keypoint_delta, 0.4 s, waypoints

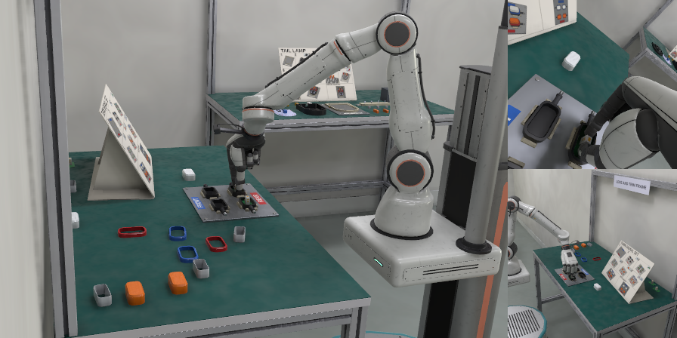R -23 622 1761, 2 100 -1, -26 2 97, 5, tips 21 46 177, 23 80 179, 9 64 89, -14 60 80, -31 59 72. Base. Camera 1459, 1 31 95, 100 -4 0

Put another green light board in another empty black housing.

R500487500507500478495501521t500486500i499518499m500498509r500497508l501497507 B500500500
